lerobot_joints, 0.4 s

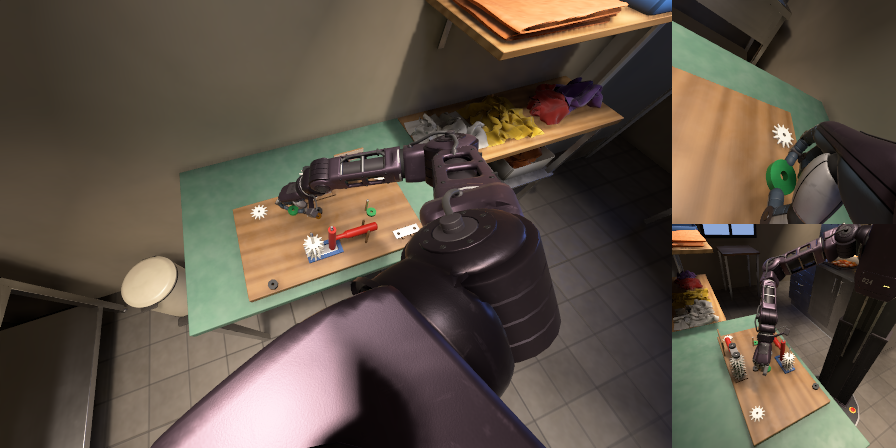R joints 42 56 -73 100 49 -35 16, 469 -184 102, 0 -1 -100, 81 58 0, 16, tips 15 19 91, 15 58 91, 5 38 54, -8 34 48, -18 34 44. Torso joints 808. Base. Head -39 62. Camera 101 -44 711, 37 -30 -88, -64 -77 0
{"j1.pos": 42.0, "j2.pos": 55.7, "j3.pos": -73.4, "j4.pos": 99.6, "j5.pos": 49.0, "j6.pos": -35.3, "j7.pos": 15.7, "grip.pos": 20, "thumb_x.pos": 14.5, "thumb_y.pos": 19.2, "thumb_z.pos": 90.7, "index_x.pos": 14.5, "index_y.pos": 58.0, "index_z.pos": 91.2, "middle_x.pos": 5.1, "middle_y.pos": 37.9, "middle_z.pos": 53.6, "ring_x.pos": -8.2, "ring_y.pos": 34.4, "ring_z.pos": 48.3, "little_x.pos": -18.1, "little_y.pos": 33.9, "little_z.pos": 43.9, "t1.pos": 808.4, "forward.pos": 0.0, "left.pos": 0.0, "turn_left.pos": 0.0, "pan.pos": -39.4, "tilt.pos": 61.6}

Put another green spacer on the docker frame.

{"j1.pos": 52.6, "j2.pos": 63.5, "j3.pos": -81.8, "j4.pos": 107.1, "j5.pos": 89.7, "j6.pos": -39.3, "j7.pos": -39.4, "grip.pos": 1, "thumb_x.pos": 14.7, "thumb_y.pos": 22.4, "thumb_z.pos": 89.5, "index_x.pos": 14.3, "index_y.pos": 53.4, "index_z.pos": 89.8, "middle_x.pos": 5.1, "middle_y.pos": 37.9, "middle_z.pos": 53.5, "ring_x.pos": -8.2, "ring_y.pos": 34.5, "ring_z.pos": 48.2, "little_x.pos": -18.1, "little_y.pos": 34.9, "little_z.pos": 42.9, "t1.pos": 808.4, "forward.pos": 0.0, "left.pos": 0.1, "turn_left.pos": 0.0, "pan.pos": -39.4, "tilt.pos": 61.6}
